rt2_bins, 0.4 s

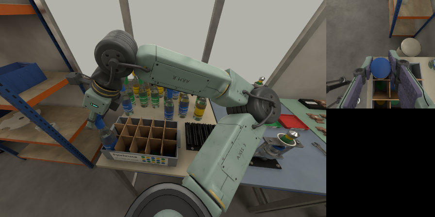R 458 259 242, 0 57 -82, 100 -1 0, 29. Base. Head 6 42. Camera 239 9 507, 74 8 -67, 11 -99 0

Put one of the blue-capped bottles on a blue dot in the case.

0 128 128 115 128 128 128 253 128 128 128 128 128
